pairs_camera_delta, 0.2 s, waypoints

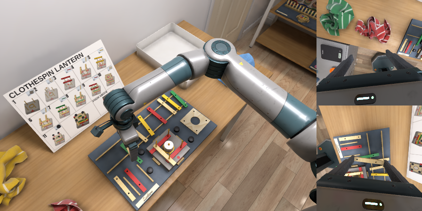R -116 142 822, -4 56 83, -48 -74 47, 114. L -287 367 460, -3 56 83, 37 -77 52, 128. Base. Camera 898, 3 -56 -83

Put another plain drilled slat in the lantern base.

R: position x=+84 y=-25 z=+11 rotation rx=+0.1 ry=-3.7 rz=-7.1 grip=-10 | L: position x=+0 y=-1 z=+1 | base forward=+0 left=+0 turn_left=+0.0
